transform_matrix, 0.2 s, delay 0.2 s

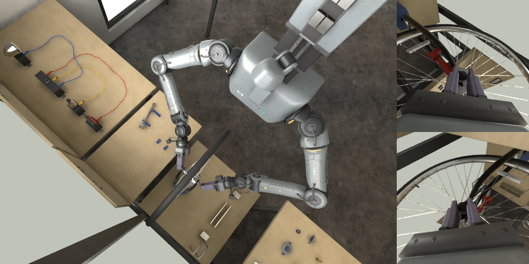R 479 -77 101, 68 55 -48, -57 0 -82, 22. L 475 97 104, 67 -58 -47, 57 0 82, 23. Base. Camera 656 5 1458, -28 -10 -95, -65 75 11
right matrix: 0.450 -0.574 0.684 0.479 -0.836 -0.002 0.548 -0.077 -0.313 -0.819 -0.481 0.101; gripper: 0.022
left matrix: 0.479 0.570 0.668 0.475 0.814 -0.003 -0.581 0.097 -0.330 0.822 -0.465 0.104; gripper: 0.023
base: 0.000 0.000 0.000

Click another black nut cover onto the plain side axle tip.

right matrix: 0.467 -0.574 0.672 0.478 -0.820 0.003 0.573 -0.061 -0.331 -0.819 -0.469 0.102; gripper: 0.000
left matrix: 0.479 0.570 0.668 0.480 0.815 -0.006 -0.580 0.094 -0.327 0.822 -0.467 0.101; gripper: 0.000
base: 0.000 0.000 -0.001
